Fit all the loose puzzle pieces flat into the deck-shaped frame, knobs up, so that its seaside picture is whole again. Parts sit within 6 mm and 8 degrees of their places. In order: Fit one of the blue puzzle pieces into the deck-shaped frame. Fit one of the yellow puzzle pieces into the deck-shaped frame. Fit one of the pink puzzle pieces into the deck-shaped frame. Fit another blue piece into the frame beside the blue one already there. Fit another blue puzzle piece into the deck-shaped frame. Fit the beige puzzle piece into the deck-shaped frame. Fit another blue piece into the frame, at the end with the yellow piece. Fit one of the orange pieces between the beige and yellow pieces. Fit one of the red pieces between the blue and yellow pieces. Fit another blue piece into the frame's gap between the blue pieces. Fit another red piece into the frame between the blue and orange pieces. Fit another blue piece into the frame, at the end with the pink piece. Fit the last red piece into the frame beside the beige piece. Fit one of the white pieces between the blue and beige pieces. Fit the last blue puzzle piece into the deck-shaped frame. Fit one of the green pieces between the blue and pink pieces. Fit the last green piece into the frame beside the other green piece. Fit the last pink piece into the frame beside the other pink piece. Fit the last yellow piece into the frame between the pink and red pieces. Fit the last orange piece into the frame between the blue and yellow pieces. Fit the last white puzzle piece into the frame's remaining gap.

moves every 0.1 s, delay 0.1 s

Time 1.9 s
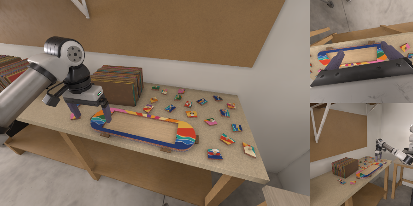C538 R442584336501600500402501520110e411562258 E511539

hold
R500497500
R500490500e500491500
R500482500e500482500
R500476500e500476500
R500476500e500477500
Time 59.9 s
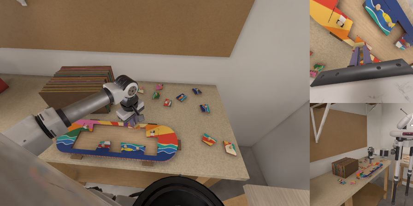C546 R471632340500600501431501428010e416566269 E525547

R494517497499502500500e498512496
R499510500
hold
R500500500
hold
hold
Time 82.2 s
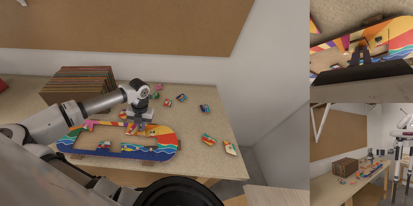C546 R480638338497599486598500481010e420566281 E525547

hold
R499501499499500501500
R499502499
R499504500499500500500
R499505500
R500505500
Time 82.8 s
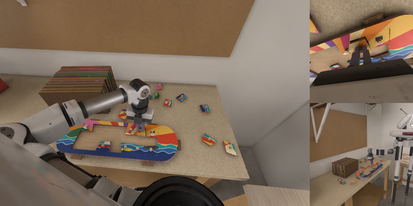C546 R480639338497599484598500481010e420566281 E525547

R500505500
R501504501
R500504502
R500505501
R500505500
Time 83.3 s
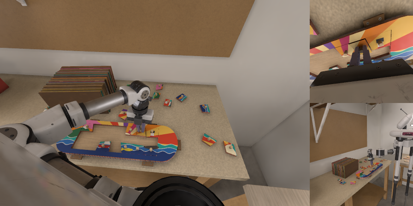C546 R480642338497599484598500481010e420568282 E525547

R500500500
hold
hold
hold
hold
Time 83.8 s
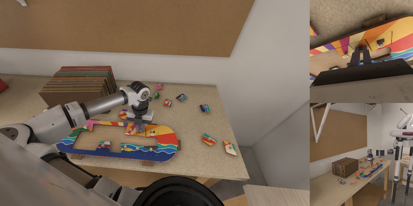C546 R480642338497599484598500481010e420568282 E525547

hold
R500500500500500500514
hold
hold
hold
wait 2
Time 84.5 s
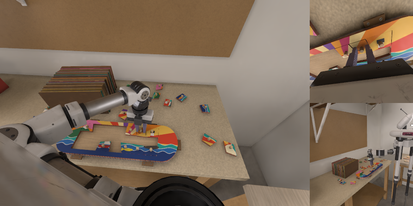C546 R480642338497599484598500481024e420567282 E525547

R500500500500500500508
R501495500
R501489500
R508483499
R518479497
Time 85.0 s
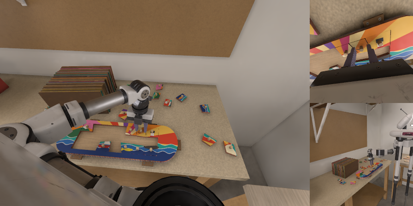C546 R480639338497599484598500481032e420565282 E525547

R534481495501500500500
R549486493502500500500
R560492491502501500500
R566496490502501499500
R568499489502501499500e533501548
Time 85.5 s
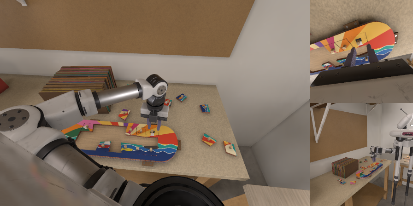C546 R503631334496599487598501480032e429561298 E525547

R569499489
R569499489502501499500
R569499490502501499500
R569499490502501499500
R569499490502501499500
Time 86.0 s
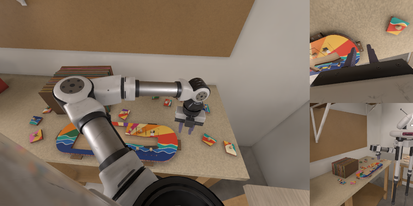C546 R538631328497599490598501479032e454560322 E525547

R569499490502501499500e563503535
R568499489502501499500
R568499489502501499500
R569499489502501499500
R569499490502501498500
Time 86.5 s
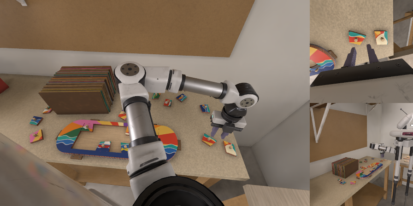C546 R573631323497600493597501477032e489560336 E525547

R569499490502501498500
R569499490502501499500
R569499489502501499500
R568499490502500499500
R568499490502500499500
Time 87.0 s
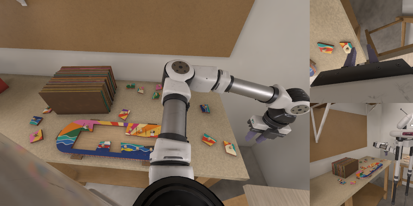C546 R605630317498600496597501476032e517561337 E525547

R565499491502501499500
R559499491502501498500
R546499494502501498500
R531499497
R516499500
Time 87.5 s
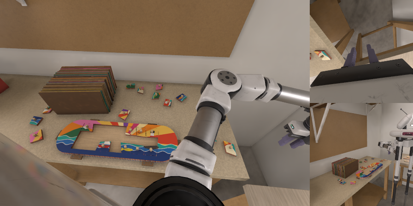C546 R638630312499600500597501474032e549563326 E525547

R506500501
R501500501
hold
hold
B500500504
B500501513
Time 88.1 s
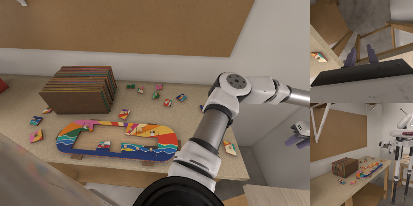C546 R640630312500600500597500474032e550564325 E525547

B500503526
B500505538
B501506549
B501506559
B500507567
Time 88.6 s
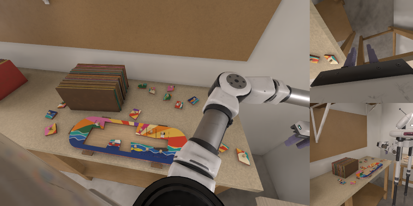C546 R640630312500600500597500474032e547564327 E525547

B500508573
B500509577
B500508579
B500508579
B500508576
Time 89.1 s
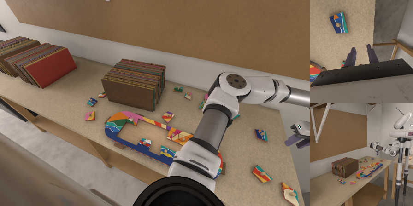C546 R640630312500600500597500474032e546564327 E525547

B500508572
B500507566
B501506558
B501505547
B500504536
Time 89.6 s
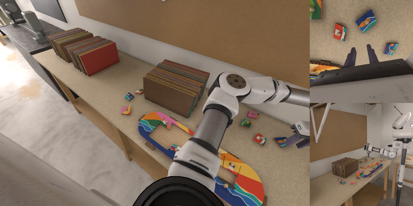C546 R640630312500600500597500474032e550564325 E525547

B500503524
B500501512
hold
hold
hold
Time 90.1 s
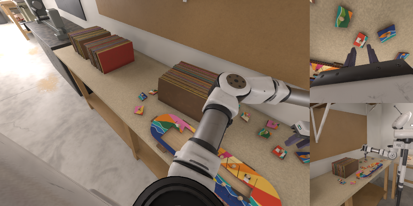C546 R640630312500600500597500474032e550564325 E525547

hold
hold
hold
hold
E486500
E459500
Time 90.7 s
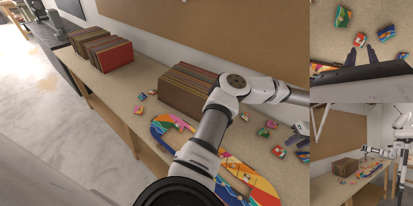C546 R640630312500600500597500474032e550564325 E525547

E425500
E398500
E388500
E398500
E428500
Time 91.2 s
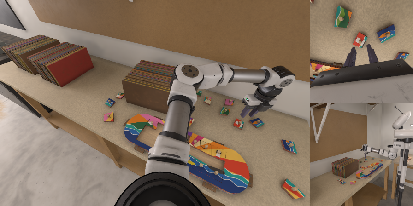C546 R596630363500600500599500516032e508564339 E501547

hold
hold
hold
hold
hold
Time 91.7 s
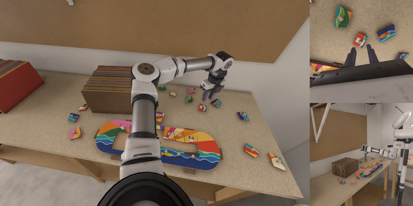C546 R569630380500600500594500534032e488564339 E490547

hold
R500505498
R501510495
R501517491
R501521489
R501519490
